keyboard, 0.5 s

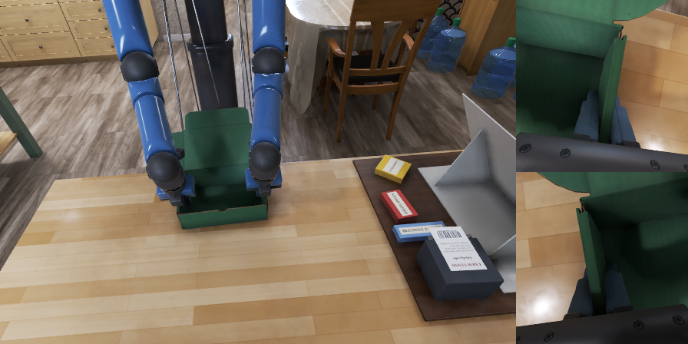R -250 680 632, -4 92 39, 99 0 11, 14. L -16 679 658, -5 91 40, 99 1 11, 14. Base. Camera 705, -3 67 74, 100 4 0

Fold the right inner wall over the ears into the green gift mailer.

R> x3 L> f10 x4
